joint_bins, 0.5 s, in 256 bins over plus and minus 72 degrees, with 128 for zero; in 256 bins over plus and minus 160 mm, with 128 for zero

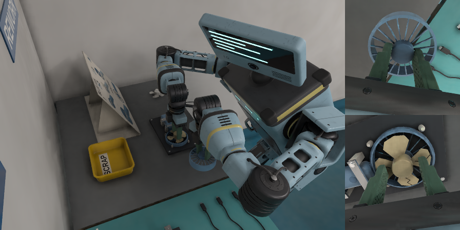R joints 126 40 -90 125 -87 90 -95, 411 -137 850, 0 0 -100, 0 100 0, 46. L joints 131 29 -81 121 103 -98 115, 391 82 928, 0 0 -100, -35 93 1, 31. Torso joints 310. Base. Camera 725 701 1648, -26 -74 -62, -94 34 0

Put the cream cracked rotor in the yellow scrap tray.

128 128 128 128 128 128 128 0 128 128 128 128 128 128 128 0 128 128 128 128
